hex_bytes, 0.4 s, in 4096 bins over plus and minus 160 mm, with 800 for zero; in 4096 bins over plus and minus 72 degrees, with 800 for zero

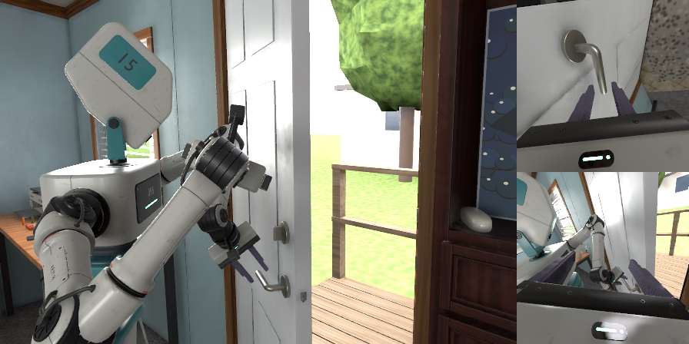R -63 110 800, -4 16 99, 92 40 -3, 128. L -17 445 1058, 40 76 51, -81 56 -20, 42. Camera 1410, 0 15 99, 100 3 0

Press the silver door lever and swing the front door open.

8008008008008008000006F08BB5C1802808800526
